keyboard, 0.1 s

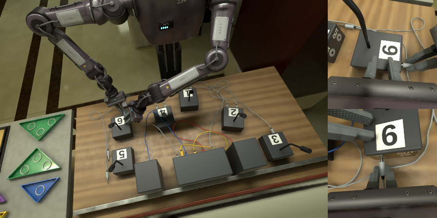R -321 937 484, 29 85 -44, -95 20 -23, 13. L -288 897 409, -66 72 -20, -28 1 96, 22. Base. Camera 976, -8 88 46, 100 9 0

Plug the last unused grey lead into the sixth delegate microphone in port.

R> d1 r1 s6 x13 L> w2
